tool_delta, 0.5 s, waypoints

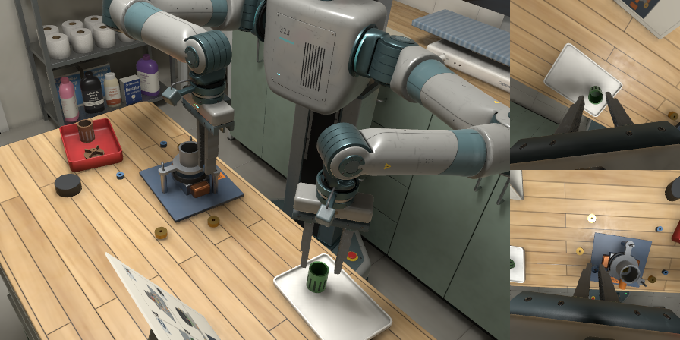R -68 653 845, -1 100 -1, -55 0 83, 17. L 163 701 623, 0 100 1, -98 0 20, 52. Camera 777, 3 62 79, 100 -5 0

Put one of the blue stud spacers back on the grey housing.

R464527488499499500484 L500500500500500500500
